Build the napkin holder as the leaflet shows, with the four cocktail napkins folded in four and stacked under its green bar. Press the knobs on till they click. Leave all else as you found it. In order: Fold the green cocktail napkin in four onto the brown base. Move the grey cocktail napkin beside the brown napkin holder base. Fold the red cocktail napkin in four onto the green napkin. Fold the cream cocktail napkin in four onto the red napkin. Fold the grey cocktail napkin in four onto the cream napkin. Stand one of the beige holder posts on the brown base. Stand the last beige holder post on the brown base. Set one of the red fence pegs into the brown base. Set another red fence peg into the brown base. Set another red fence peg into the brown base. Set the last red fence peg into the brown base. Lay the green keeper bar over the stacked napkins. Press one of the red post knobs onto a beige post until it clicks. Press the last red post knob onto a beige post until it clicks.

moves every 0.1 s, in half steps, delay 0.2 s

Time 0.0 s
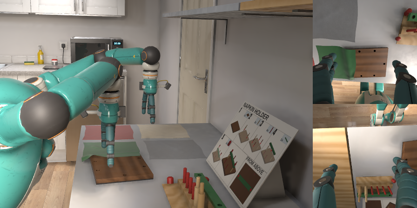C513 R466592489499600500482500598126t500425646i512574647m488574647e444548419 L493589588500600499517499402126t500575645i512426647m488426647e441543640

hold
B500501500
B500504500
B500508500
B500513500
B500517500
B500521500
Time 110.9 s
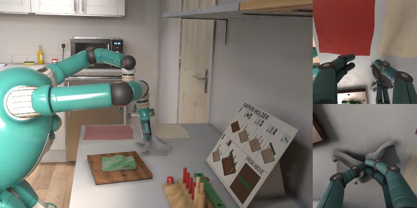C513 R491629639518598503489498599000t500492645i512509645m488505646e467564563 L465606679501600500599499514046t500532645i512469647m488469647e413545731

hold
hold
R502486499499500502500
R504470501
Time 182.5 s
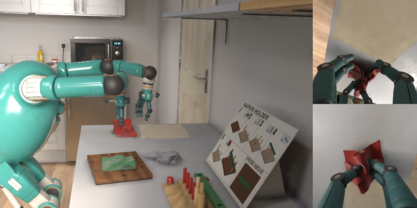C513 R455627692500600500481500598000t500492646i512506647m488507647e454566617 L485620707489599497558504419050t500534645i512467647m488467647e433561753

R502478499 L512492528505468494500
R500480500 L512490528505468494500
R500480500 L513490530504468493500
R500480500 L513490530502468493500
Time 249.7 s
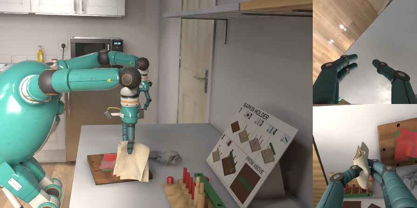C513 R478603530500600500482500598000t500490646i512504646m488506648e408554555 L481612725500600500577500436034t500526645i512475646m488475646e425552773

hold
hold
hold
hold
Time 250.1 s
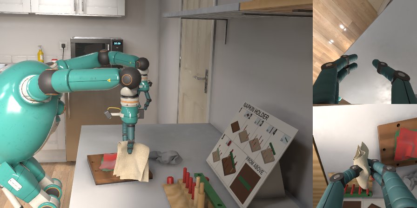C513 R478603530500600500482500598000t500490646i512504646m488506648e408554555 L481612725500600500577500436034t500526645i512475646m488475646e425552773

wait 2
R498512507498500501500
R493526512
R490532515498500499500
R490530515498500499500
R491528517498500499500
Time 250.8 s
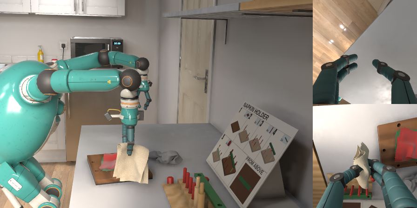C513 R478606531500600499482501598000t500490646i512504646m488506648e406554554 L481612725500600500577500436034t500526645i512475646m488475646e425552773

R491524519498500499500
R488518524495500497500
R488512531495500497500
R487506535493500498500
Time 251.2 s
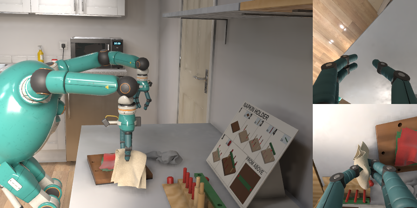C513 R475613536501600497482504598000t500490646i512504646m488506648e400553552 L481612725500600500577500436034t500526645i512475646m488475646e425552773

R489504539493500498500
R489504539495500497500
R487504539495500497500
R487504539494500500500
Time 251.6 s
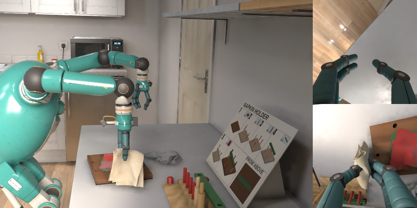C513 R473614543503600491482509598000t500490646i512504646m488506648e396551551 L481612725500600500577500436034t500526645i512475646m488475646e425552773

R489504539494500500500
R489504539493500498500
R488504537493500498500
R488502537493500498500
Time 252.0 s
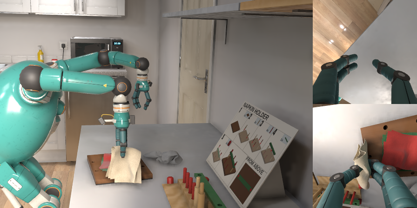C513 R470615552504599486482514597000t500490646i512504646m488506648e393550551 L481612725500600500577500436034t500526645i512475646m488475646e425552773

R488502537493500498500
R488504537493500498500
R488504537493500498500
R490504536493500498500
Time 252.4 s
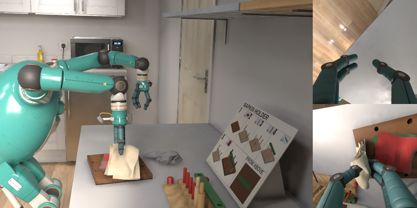C513 R468616558506598481483519597000t500490646i512504646m488506648e392550551 L481612725500600500577500436034t500526645i512475646m488475646e425552773

R489506534493500498500
R491508532493500496500
R491510528493500496500
R491510526491500498500
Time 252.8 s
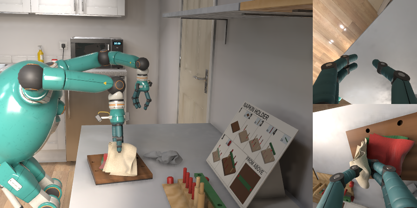C513 R465617566507597476483525595000t500490646i512504646m488505648e393550551 L481612725500600500577500436034t500526645i512475646m488475646e425552773

R493510525491500498500
R493512525493500496500
R492512523493500496500
R494510521493498498500
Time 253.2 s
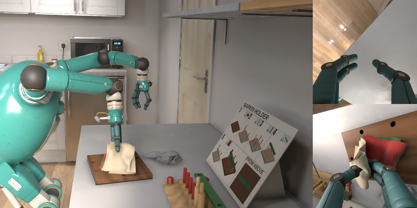C513 R464619572510595469484532593000t500490646i512504646m488505648e395551551 L481612725500600500577500436034t500526645i512475646m488475646e425552773

R495510518494500500500
R494510516496500499500
R494510516496500499500
R494510516496500499500
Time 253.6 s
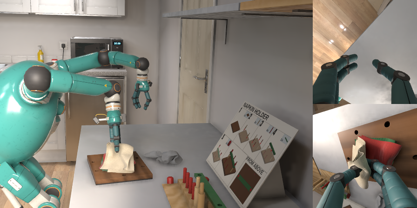C513 R462621576511593465484537592000t500490646i512504646m488505648e398551552 L481612725500600500577500436034t500526645i512475646m488475646e425552773

R496510516496500499500
R496508514
R496508514498500499500
R496508514
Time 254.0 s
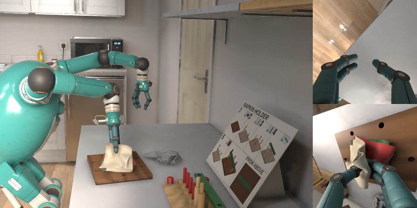C513 R461623579512591461485540590000t500490646i512504646m488505648e401553552 L481612725500600500577500436034t500526645i512475646m488475646e425552773

R496508514
hold
hold
R500500500
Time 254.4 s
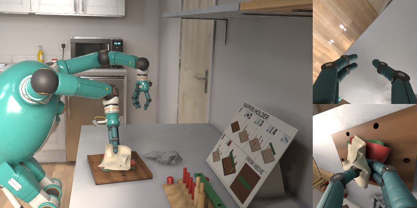C513 R460625583513591460485541590000t500490646i512503646m488505648e403554553 L481612725500600500577500436034t500526645i512475646m488475646e425552773

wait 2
R500500500498492501500
R498500501498484501500
R497500503500482500500
R499500502500482500500
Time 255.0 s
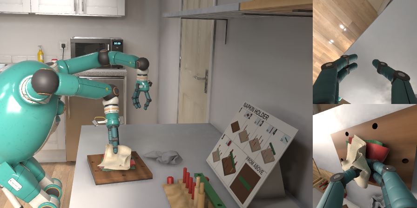C513 R460625583513591460483542589000t500490646i512503646m488505648e403554553 L481612725500600500577500436034t500526645i512475646m488475646e425552773

R498500501500480500500
R498500501500480500500
R498500501500482500500
R498500501500484500500
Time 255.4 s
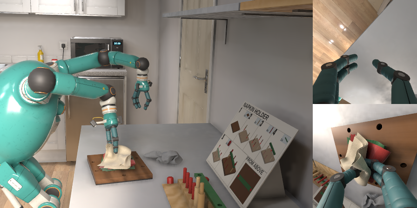C513 R460625583520591463469542585000t500491646i512503646m488505647e399552552 L481612725500600500577500436034t500526645i512475646m488475646e425552773

R498500501500490500500
hold
hold
hold
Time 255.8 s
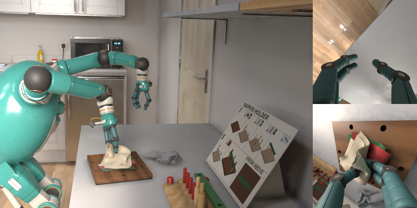C513 R460625583523591465461542582000t500491646i512503646m488505647e397551551 L481612725500600500577500436034t500526645i512475646m488475646e425552773

Rm500485492
Rt500510495i500496497m500493496
Rt500494499i500511500m500509499
R501500502t500484500i500521501m500520500
Rt500481501i500522501m500521500
Rt500487501i500514501
Rt500495500i500506500m500506500
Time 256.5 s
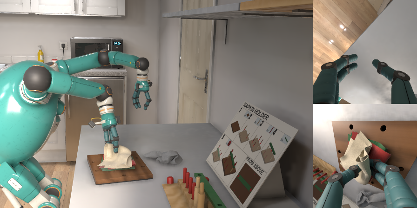C513 R460625584523591465461542582018t500481645i512517647m488516647e397551552 L481612725500600500577500436034t500526645i512475646m488475646e425552773

Rm500502500
hold
R498500501
R497500503
R497500505
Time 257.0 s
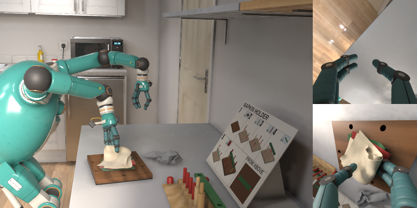C513 R460625584523591465461542582036t500473646i512526647m488526647e397551552 L481612725500600500577500436034t500526645i512475646m488475646e425552773

R497498505
R495498506502498501500
R494498508
R494500508505500503500
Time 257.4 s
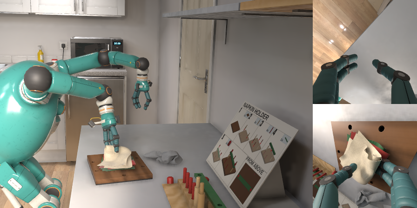C513 R459625584523591465461542582036t500473646i512526647m488526647e397551552 L481612725500600500577500436034t500526645i512475646m488475646e425552773

R495500510508500506500
R495500510511500507500
R495500510511500507500
R493498511511500507500
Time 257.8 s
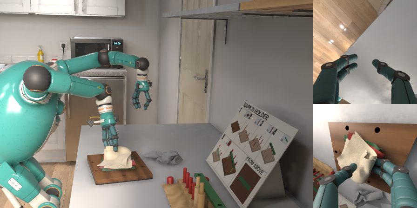C513 R458625587520593469459537584036t500473646i512526647m488526647e396551551 L481612725500600500577500436034t500526645i512475646m488475646e425552773

R491496513512500507500
R490496515512500507500
R488496516511500509500
R487492519511500509500
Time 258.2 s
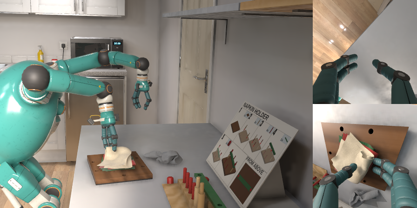C513 R456625589516596477458527586036t500473646i512526647m488526647e395550551 L481612725500600500577500436034t500526645i512475646m488475646e425552773

R487488520512500507500
R487484519512502507500
R488478516511500509500
R491466513511500509500e495504497
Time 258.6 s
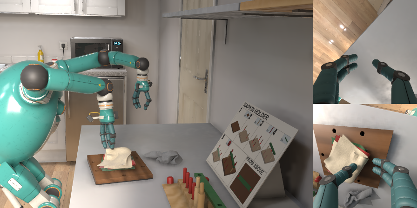C513 R453623594510599486456517588036t500473646i512526647m488526647e394550551 L481612725500600500577500436034t500526645i512475646m488475646e425552773

R494458508513500509500
R497452505513500509500
R497454503513500509500
R499470502508500506500
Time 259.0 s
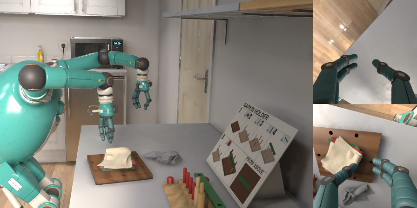C513 R451615597504600495456506589036t500473646i512526647m488526647e392550551 L481612725500600500577500436034t500526645i512475646m488475646e425552773

R500490500
hold
hold
hold
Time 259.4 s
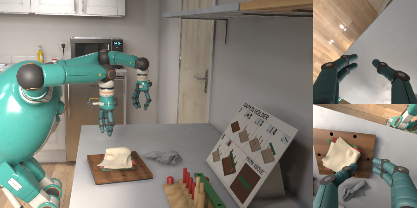C513 R451609597500600500455500589036t500473646i512526647m488526647e392549551 L481612725500600500577500436034t500526645i512475646m488475646e425552773

hold
R502502499
hold
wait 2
R507504496500486500500t500496500i500504500m500504500
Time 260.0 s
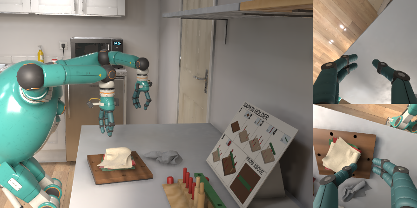C513 R451610597500600500456500590036t500473646i512526647m488526647e392549551 L481612725500600500577500436034t500526645i512475646m488475646e425552773

R516508491500472500500
R520510490500466500500
R520510490500466500500
R520510490500466500500
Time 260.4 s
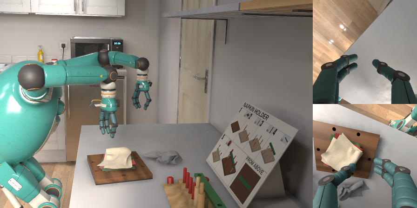C513 R454611595500600500441500581043t500469646i512530647m488530647e393550551 L481612725500600500577500436034t500526645i512475646m488475646e425552773

R520510490500466500500
R518510490500466500500
R518508490500466500500
R520508490498466501500
